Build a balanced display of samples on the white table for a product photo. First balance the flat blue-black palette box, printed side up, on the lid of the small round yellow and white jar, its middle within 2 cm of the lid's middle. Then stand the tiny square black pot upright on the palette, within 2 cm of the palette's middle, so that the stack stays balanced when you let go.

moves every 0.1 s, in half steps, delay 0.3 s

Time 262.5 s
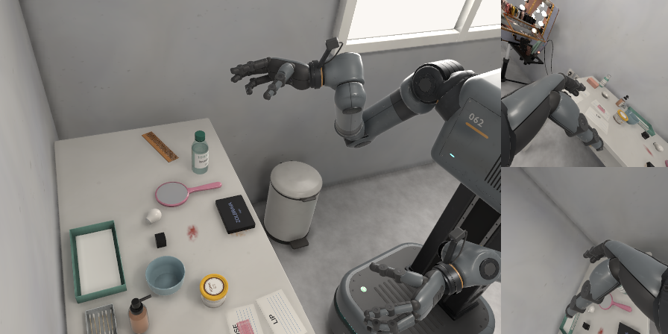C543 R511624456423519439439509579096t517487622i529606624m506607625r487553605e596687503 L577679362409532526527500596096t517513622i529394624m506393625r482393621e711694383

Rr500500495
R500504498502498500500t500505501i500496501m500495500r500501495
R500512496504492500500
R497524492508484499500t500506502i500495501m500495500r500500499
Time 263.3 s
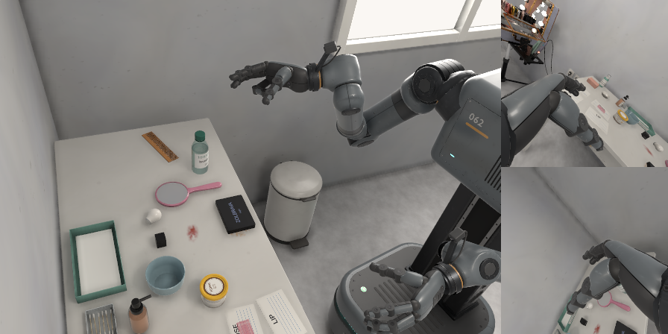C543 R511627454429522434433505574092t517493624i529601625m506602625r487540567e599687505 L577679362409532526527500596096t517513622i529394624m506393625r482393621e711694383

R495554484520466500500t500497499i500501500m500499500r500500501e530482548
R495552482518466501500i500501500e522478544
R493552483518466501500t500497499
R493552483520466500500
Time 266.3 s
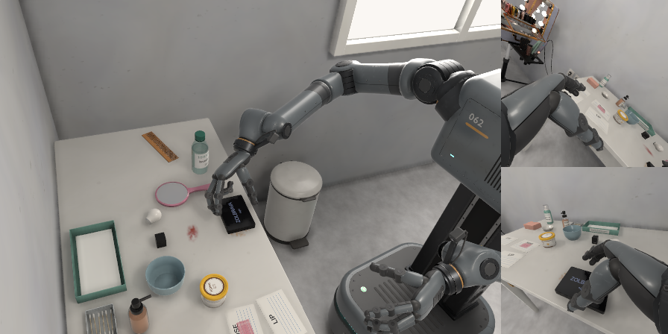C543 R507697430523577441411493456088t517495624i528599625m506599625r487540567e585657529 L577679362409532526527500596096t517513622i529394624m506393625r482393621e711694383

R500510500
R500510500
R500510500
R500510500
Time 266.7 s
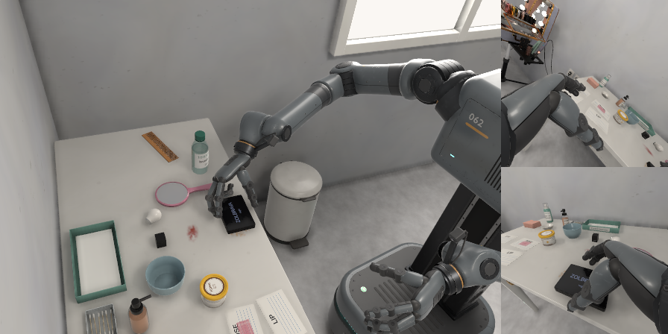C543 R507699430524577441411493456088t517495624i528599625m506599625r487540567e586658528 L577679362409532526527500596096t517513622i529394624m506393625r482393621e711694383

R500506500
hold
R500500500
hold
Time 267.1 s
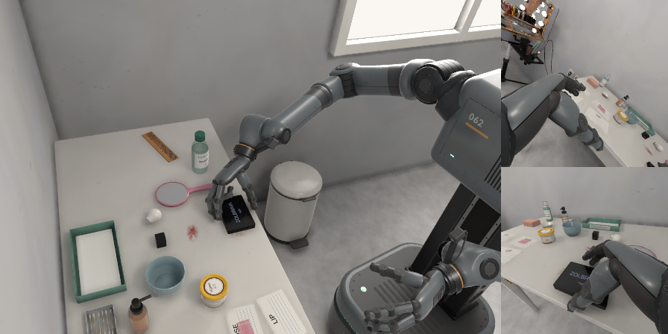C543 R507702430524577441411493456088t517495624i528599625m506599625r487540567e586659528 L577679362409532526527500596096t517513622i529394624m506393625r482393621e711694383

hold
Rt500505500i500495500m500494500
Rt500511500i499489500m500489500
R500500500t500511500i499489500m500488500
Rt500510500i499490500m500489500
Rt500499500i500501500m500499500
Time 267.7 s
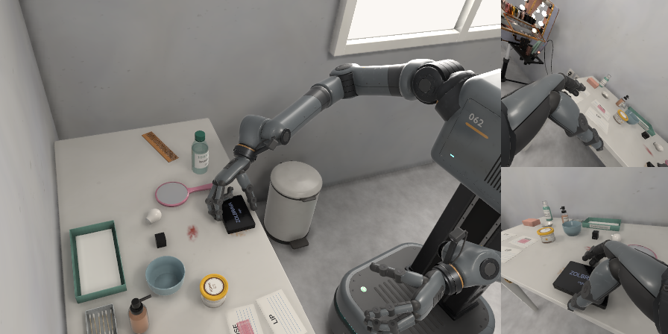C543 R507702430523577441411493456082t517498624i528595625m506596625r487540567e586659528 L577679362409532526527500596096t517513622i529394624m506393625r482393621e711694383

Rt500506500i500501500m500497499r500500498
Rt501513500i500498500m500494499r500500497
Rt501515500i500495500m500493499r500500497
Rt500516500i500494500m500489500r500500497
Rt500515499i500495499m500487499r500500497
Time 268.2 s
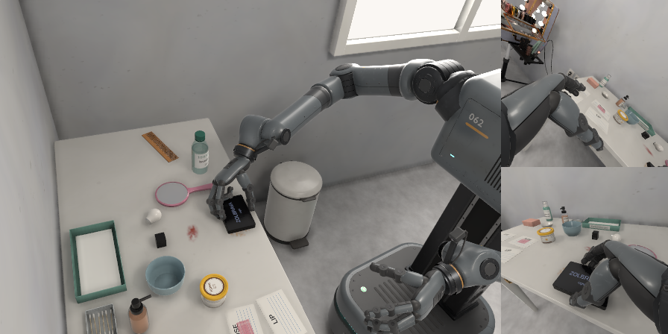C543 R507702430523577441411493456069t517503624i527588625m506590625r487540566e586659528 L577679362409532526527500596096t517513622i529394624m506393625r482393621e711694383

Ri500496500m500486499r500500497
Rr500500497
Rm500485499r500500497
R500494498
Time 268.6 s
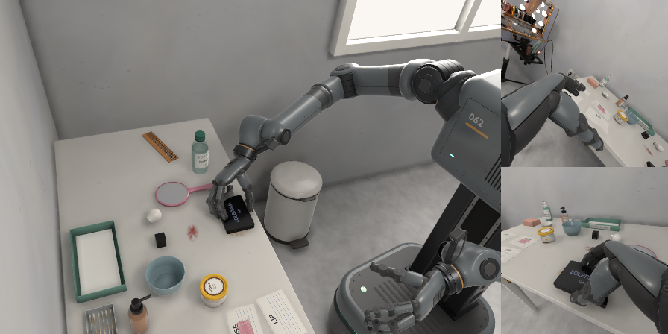C543 R507702430523577441411493456063t517507624i527581625m506592624r487540562e586659528 L577679362409532526527500596096t517513622i529394624m506393625r482393621e711694383

R500482494
R497464490r500501499
R497446486
R496432472
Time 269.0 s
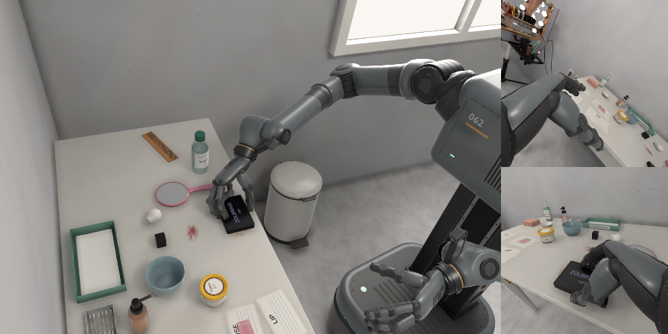C543 R507702430523577441411493456062t517507624i526579625m506591625r487540558e586659528 L577679362409532526527500596096t517513622i529394624m506393625r482393621e711694383

R494426454r500501499
R489436435
R487458417
R484480405
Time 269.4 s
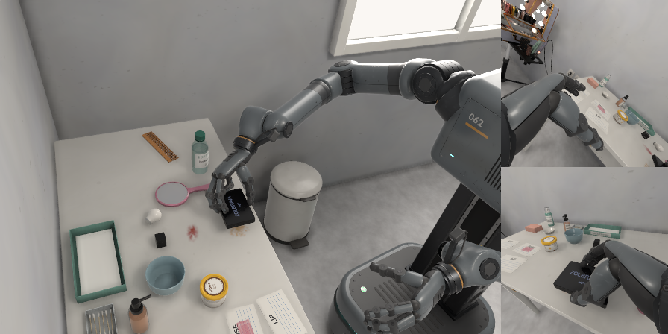C543 R507691426523577441411493456062t517507624i526579625m506591625r487541558e583657527 L577679362409532526527500596096t517513622i529394624m506393625r482393621e711694383

R484496401
R484502401
R484502399
R486504403
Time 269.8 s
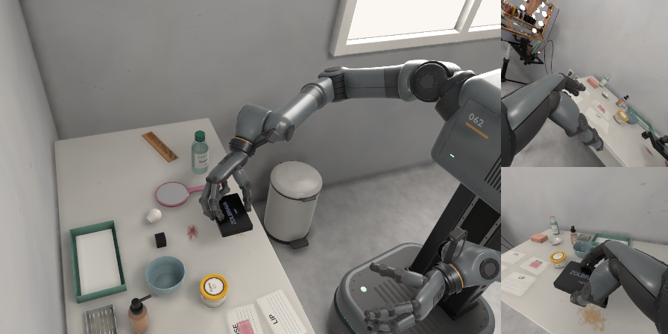C543 R504682409524577441411493455062t517507624i526579625m506591625r487542557e574658516 L577679362409532526527500596096t517513622i529394624m506393625r482393621e711694383

R487508407
R487514417
R489520433
R492522452
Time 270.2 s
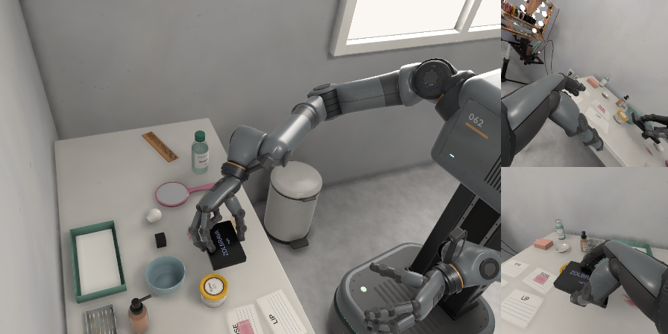C543 R501682388524577441411494455062t517507624i526579625m506591625r487542557e566662498 L577679362409532526527500596096t517513622i529394624m506393625r482393621e711694383

R496522470
R497514484
R500506494
hold
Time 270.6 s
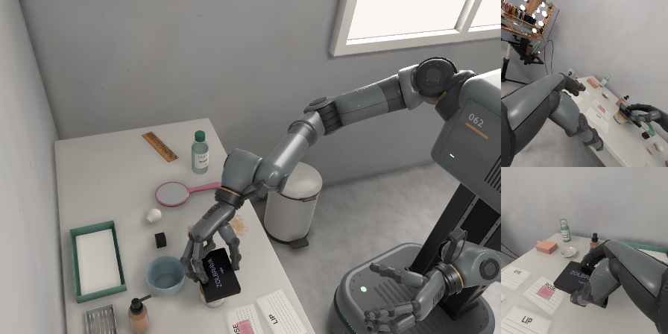C543 R498686373524577441411494455062t517507624i526579625m506591625r487542557e563663484 L577679362409532526527500596096t517513622i529394624m506393625r482393621e711694383

hold
R500502500
R500506500
R500510500
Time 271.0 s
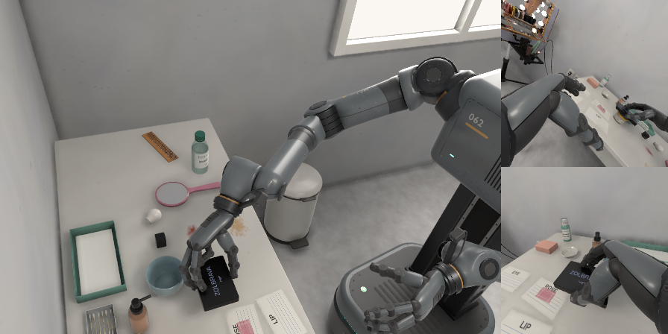C543 R498688370524577441411493455062t517507624i526579625m506591625r487542557e563664482 L577679362409532526527500596096t517513622i529394624m506393625r482393621e711694383

R500510502
R500510502
R500510500
R500498500
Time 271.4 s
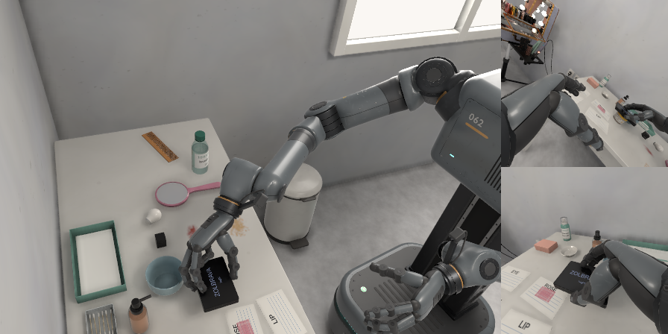C543 R498689370524577441411493455062t517507624i526579625m506591625r487542557e564664481 L577679362409532526527500596096t517513622i529394624m506393625r482393621e711694383

hold
hold
hold
hold
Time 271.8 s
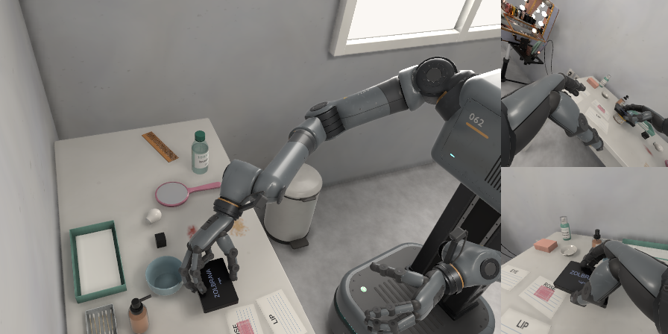C543 R498690371523577441411493455062t517507624i526579625m506591625r487542557e564664481 L577679362409532526527500596096t517513622i529394624m506393625r482393621e711694383

hold
R500500500t500511500m500489499r500501500
R500502500t500504500m500496500r500501500
Rt500499500i500501500m500501500r500499500
Rt500499500i500502500m500501500r500499500
Rt500498500i500503500m500502500
Rt500498500i500503500m500502500
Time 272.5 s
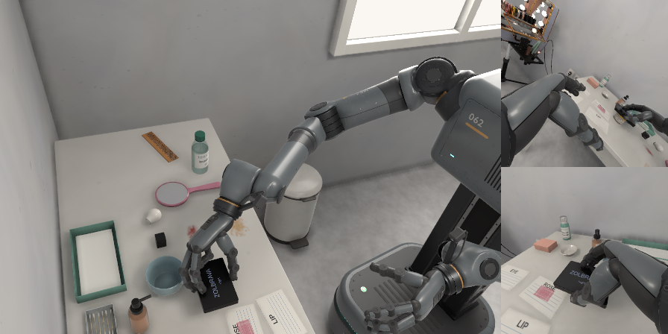C543 R498690370523577441411493455062t517506624i526579625m506591625r486543557e564664481 L577679362409532526527500596096t517513622i529394624m506393625r482393621e711694383

Rt500495500i501508500m500505500r500500502
R500498500t500490500i502520499m500510500r500499505
R500490500t500492500i502519499m500508500r500499505
R500480500i501509500m500503500r500499506
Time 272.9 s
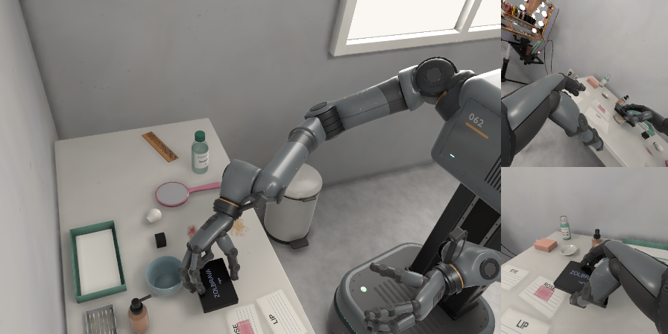C543 R498690371523577441411493455068t517504624i527582625m506594625r487542557e564664481 L577679362409532526527500596096t517513622i529394624m506393625r482393621e711694383

R500470500m500498500r500499505
R500466500i500497500m500496500
R500470500r500500502
R500478500
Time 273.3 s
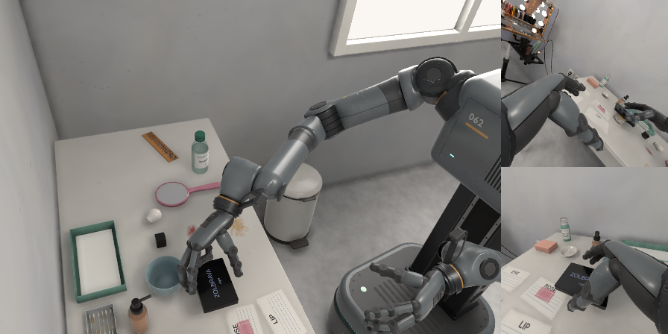C543 R498687370523577441411493455090t517495624i528600625m506602625r487540564e563663482 L577679362409532526527500596096t517513622i529394624m506393625r482393621e711694383

R500486500
hold
hold
hold
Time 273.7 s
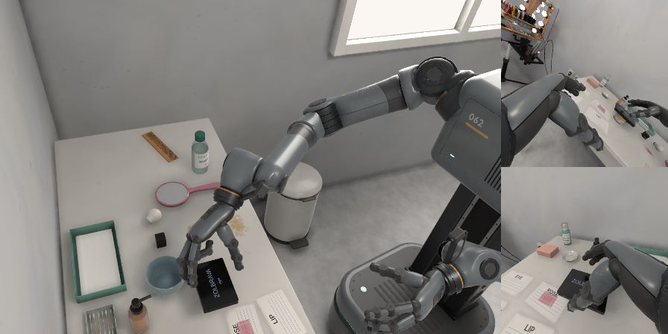C543 R498682371523577441411493455087t517495624i528598625m506599625r487540566e562662482 L577679362409532526527500596096t517513622i529394624m506393625r482393621e711694383

R491500509502502500500t500505500i499493500m500495500
R477498520504502500500t500511500i499488500m500490500
R461494537506504500500t500511500i499487500m500489500
R448494552508506501500t500511500i499488500m500488500
R437494563510506501500t500511500i499495500m500488500
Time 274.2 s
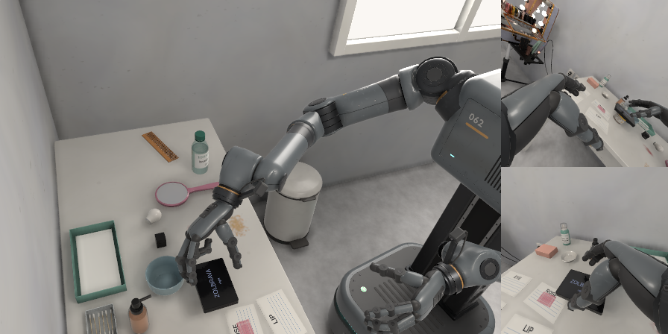C543 R496682372523578442410494456080t517498624i528594625m506596625r487540566e562662482 L577679362409532526527500596096t517513622i529394624m506393625r482393621e711694383

R431492568510506499500t500509500i500495500m500495500
R427492570510506499500t500502500i500496500m500495500
R429498570510506499500t500502500
R433514565512506501500i500499500m500498499
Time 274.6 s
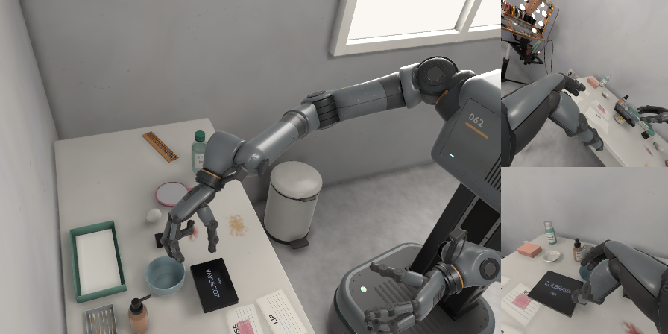C543 R484680383521581446409496459052t517512624i527581625m506581625r487540566e560657484 L577679362409532526527500596096t517513622i529394624m506393625r482393621e711694383

R440532557510506501500t500507499i500497500m500496499r500500499
R457548542508504501500t500500499i500499500m500499500r500500501
R472554528t500500499r500500501
R483544517502502500500t500498500
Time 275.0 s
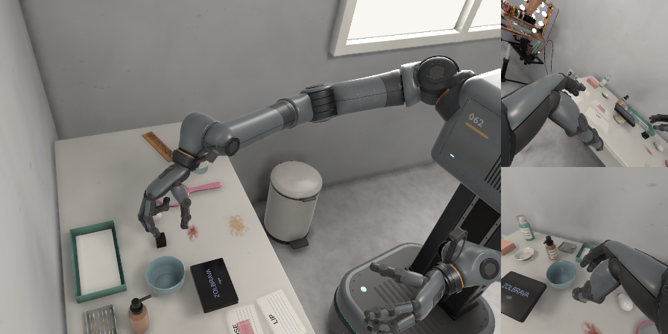C543 R469682398519585451407499463046t517515624i526578625m506578624r487540566e557651483 L577679362409532526527500596096t517513622i529394624m506393625r482393621e711694383

R491530509
R496516504
hold
hold
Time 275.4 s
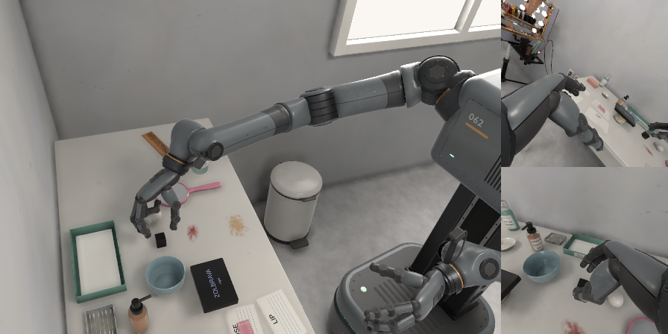C543 R463692404518586453407500464044t517516623i526577625m506577625r487540567e557651479 L577679362409532526527500596096t517513622i529394624m506393625r482393621e711694383

hold
R500508500
R500518498
R502526498
R502526500
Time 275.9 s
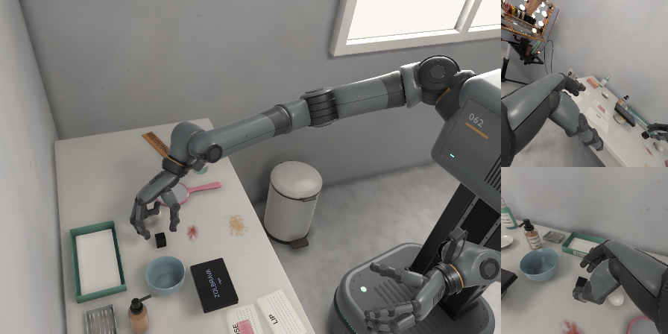C543 R463694404518587453406500465044t517516623i526577625m506577625r487540567e557651478 L577679362409532526527500596096t517513622i529394624m506393625r482393621e711694383

R500524502
R500518500
R500508498
hold
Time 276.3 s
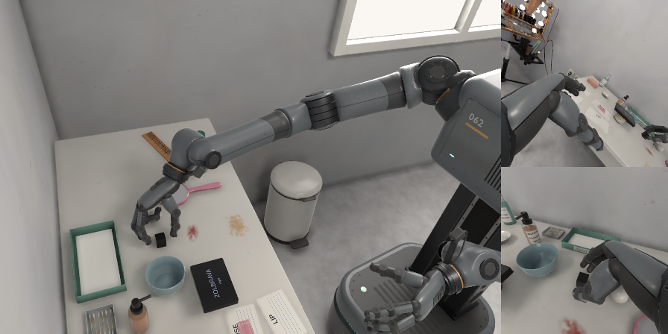C543 R463699404518587453406500465044t517516623i526577625m506577625r487540567e557653477 L577679362409532526527500596096t517513622i529394624m506393625r482393621e711694383

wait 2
R500500500t500506500i499495500m500494500
Rt500511500i499489500m500489500
Rt500511500i499488500m500488500
Rt500510500i499488500m500487500
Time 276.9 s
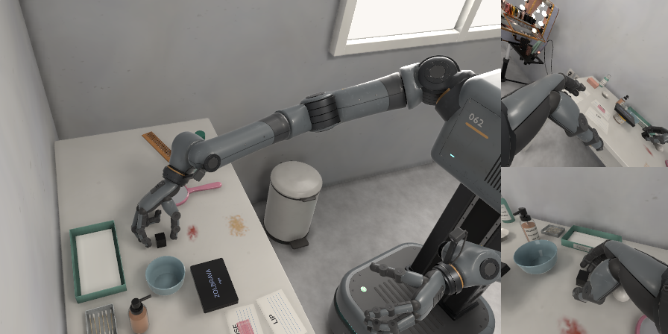C543 R463701404518587453406500465044t517516623i526577625m506576625r487540567e558653476 L577679362409532526527500596096t517513622i529394624m506393625r482393621e711694383

Rt500509500i499495500m500494500
Rt500498500i500499500m500499499
Rt501503499i500498499m500498498r500500499
Rt501508497i500496498m500496497r500500497
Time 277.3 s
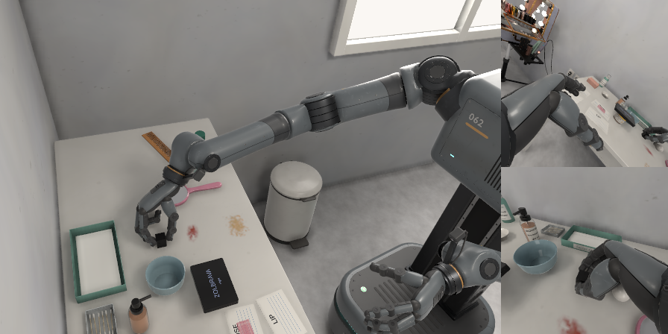C543 R463701404518587453406500465020t517527623i525564625m506564625r487540567e558653476 L577679362409532526527500596096t517513622i529394624m506393625r482393621e711694383

Rt501512497i500495498m500495498
Rr500500497
Ri500494499m500494499r500500497
Rr500500497
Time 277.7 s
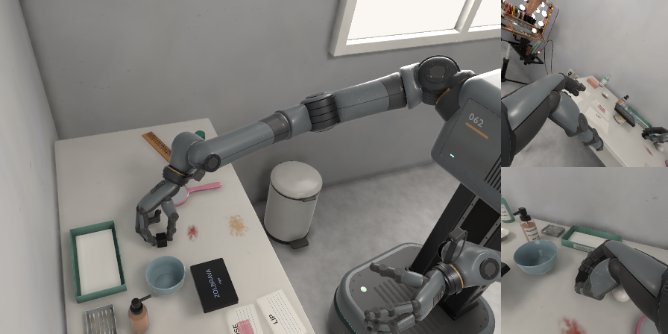C543 R463701404518587453406500465019t517527623i525563625m506563624r487540566e558653476 L577679362409532526527500596096t517513622i529394624m506393625r482393621e711694383

Rm500494498r500500497
Rt501511497r500500497
hold
R502494500r500501497
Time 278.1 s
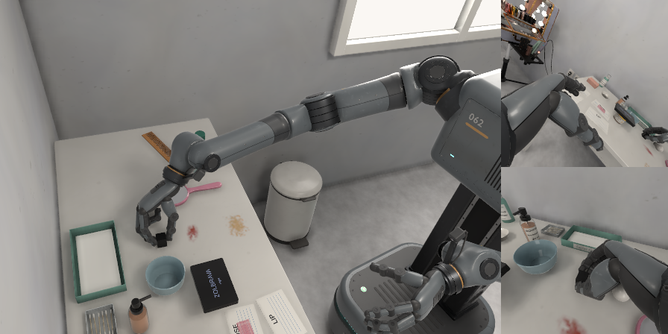C543 R463701404518587453406500465018t517528623i525563625m506562625r487540562e558653476 L577679362409532526527500596096t517513622i529394624m506393625r482393621e711694383

R504482498
R506464494e495488518
R509448489r500501499
R517432483500498500500
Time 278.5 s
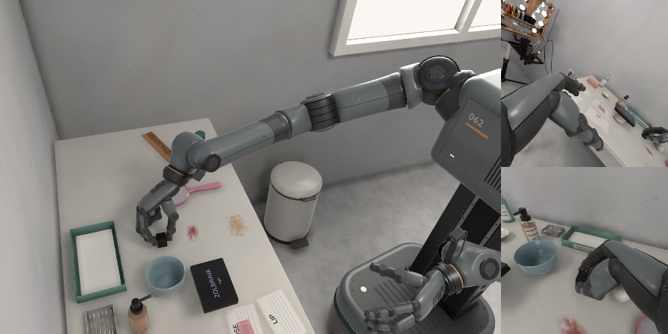C543 R463701404518587453406500465018t517528623i525563625m506562625r487541559e558653476 L577679362409532526527500596096t517513622i529394624m506393625r482393621e711694383

R526424472500494500500
R539432459500490500500
R554452444500488500500
R565476433500486500500
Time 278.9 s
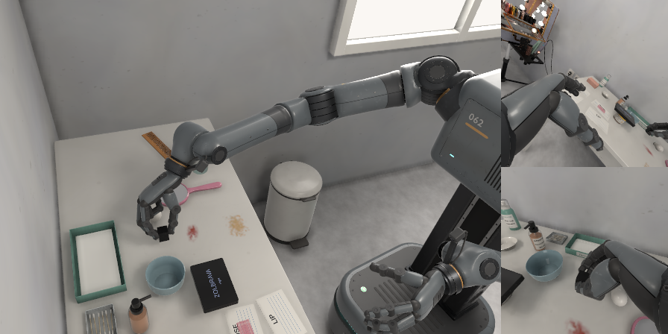C543 R465690402518587454407500464018t517528623i525563625m506562625r487542557e557651480 L577679362409532526527500596096t517513622i529394624m506393625r482393621e711694383

R569494428500486500500
R567504431500486498500
R565506433500488498500
R557510439500490500500
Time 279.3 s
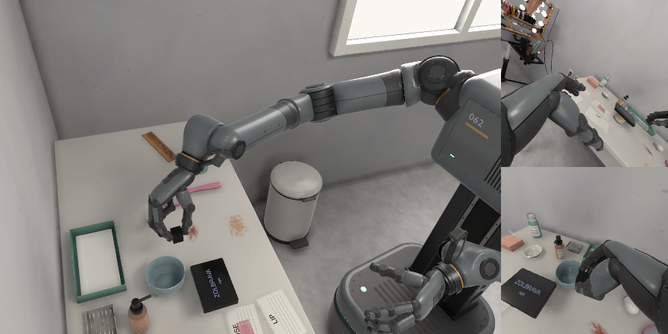C543 R477679390521587455410500457018t517528623i525563625m506562625r487542557e557650481 L577679362409532526527500596096t517513622i529394624m506393625r482393621e711694383

R548514450e505510490
R535514463
R524514476
R515510487
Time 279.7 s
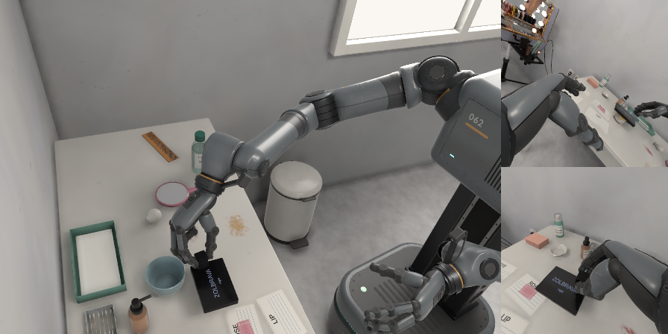C543 R491681376526587458414500449018t517528623i525563625m506562625r487542557e558654477 L577679362409532526527500596096t517513622i529394624m506393625r482393621e711694383

hold
R500500500498500500500
hold
R500500500
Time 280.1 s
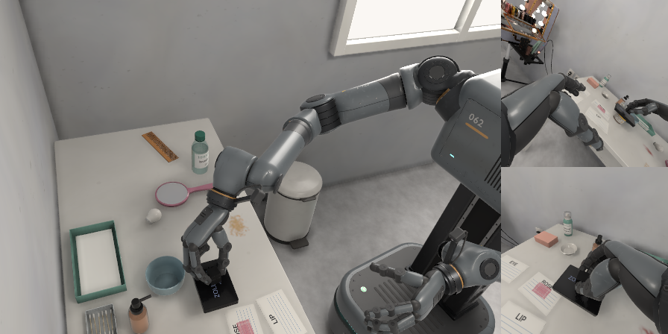C543 R496683370526587458414500448018t517528623i525563625m506562625r487542557e558655476 L577679362409532526527500596096t517513622i529394624m506393625r482393621e711694383

R500502500
R500506500
R500510500
R500510500
